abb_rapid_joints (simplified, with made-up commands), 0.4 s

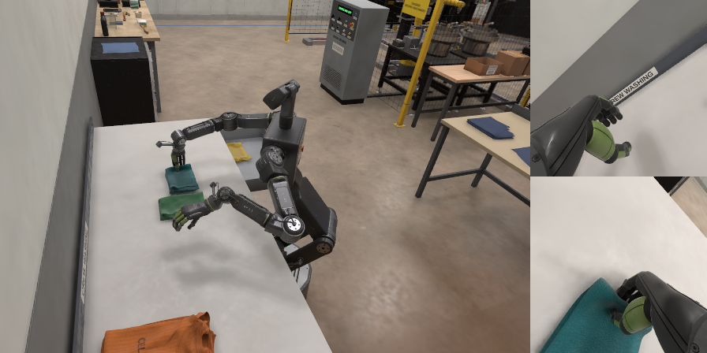R joints 81 -2 -91 47 67 -88 105, 592 1 841, -20 28 -94, 55 -76 -34, 15, tips 16 35 121, 21 64 124, 4 67 124, -13 66 122, -28 68 109. L joints -56 50 60 139 27 -62 53, 325 518 960, 35 23 -91, -75 -51 -42, 43, tips 15 -18 124, 21 -76 125, 4 -76 125, -12 -76 121, -28 -79 109. Torso joints 385. Base. Camera -166 1516 2001, 14 -80 -58, -97 -22 8
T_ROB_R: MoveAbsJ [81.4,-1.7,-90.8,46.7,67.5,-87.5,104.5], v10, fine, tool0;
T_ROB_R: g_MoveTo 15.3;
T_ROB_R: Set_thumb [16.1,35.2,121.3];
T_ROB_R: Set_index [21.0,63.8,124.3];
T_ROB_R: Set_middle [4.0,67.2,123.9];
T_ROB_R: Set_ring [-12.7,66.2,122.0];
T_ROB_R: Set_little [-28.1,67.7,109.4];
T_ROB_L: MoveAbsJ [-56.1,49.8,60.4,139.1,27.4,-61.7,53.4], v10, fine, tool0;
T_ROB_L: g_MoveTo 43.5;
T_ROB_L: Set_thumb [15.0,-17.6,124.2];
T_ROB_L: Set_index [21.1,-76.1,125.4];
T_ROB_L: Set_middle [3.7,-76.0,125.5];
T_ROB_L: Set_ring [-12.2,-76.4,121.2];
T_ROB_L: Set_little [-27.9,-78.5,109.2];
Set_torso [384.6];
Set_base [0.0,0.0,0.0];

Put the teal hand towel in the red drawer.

T_ROB_R: MoveAbsJ [81.0,-1.7,-89.6,45.9,68.7,-87.4,103.3], v20, fine, tool0;
T_ROB_R: g_MoveTo 0.3;
T_ROB_R: Set_thumb [17.2,46.2,118.3];
T_ROB_R: Set_index [20.2,54.9,122.5];
T_ROB_R: Set_middle [4.0,61.6,123.3];
T_ROB_R: Set_ring [-12.7,61.0,121.1];
T_ROB_R: Set_little [-27.9,63.5,109.4];
T_ROB_L: g_MoveTo 43.6;
T_ROB_L: Set_index [21.0,-75.3,125.4];
T_ROB_L: Set_ring [-12.2,-75.6,121.2];
T_ROB_L: Set_little [-27.0,-78.3,109.2];
